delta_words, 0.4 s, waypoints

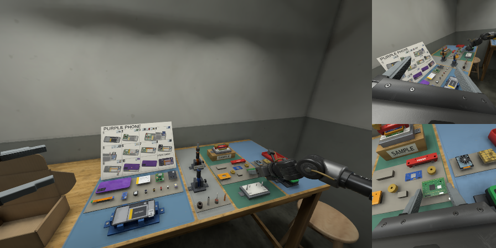R 402 481 596, -19 65 74, 97 0 25, 61. L -373 199 276, 64 7 77, 70 36 -62, 110. Base. Camera 509, 0 31 95, 100 0 0

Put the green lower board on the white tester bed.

R left 6 up 39 near 12 close 10
